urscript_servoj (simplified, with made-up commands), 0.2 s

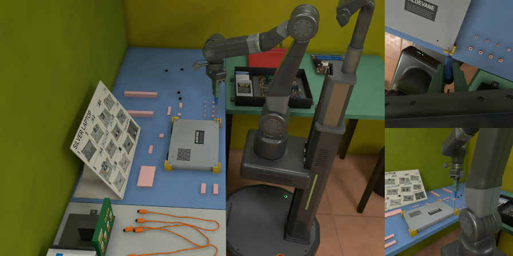R joints 3 1 107 6 76 140, 321 -56 174, -8 11 -99, 57 -81 -13, 13. Torso joints 373. Base. Camera 95 1314 1151, 18 -74 -65, -97 -24 0
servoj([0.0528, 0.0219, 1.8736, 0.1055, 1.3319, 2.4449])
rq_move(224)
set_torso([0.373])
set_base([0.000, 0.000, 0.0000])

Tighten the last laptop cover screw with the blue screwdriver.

servoj([0.0562, 0.0226, 1.8705, 0.1082, 1.3311, 2.0099])
rq_move(245)
